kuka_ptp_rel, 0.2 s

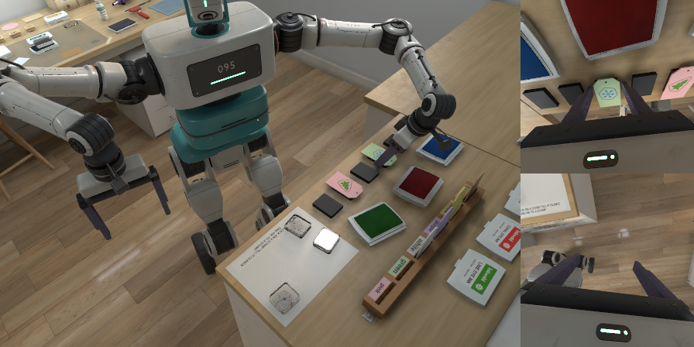R joints -21 119 28 116 -64 82 -143, 374 -345 167, 0 0 -100, 0 -100 0, 128. L joints 80 63 -86 86 100 -102 41, 394 381 20, -37 -11 -92, 29 -96 0, 69. Torso joints 293. Base. Camera 974 -273 834, -64 26 -73, 45 89 -8

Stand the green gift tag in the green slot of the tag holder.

L: GRIP(55.2)
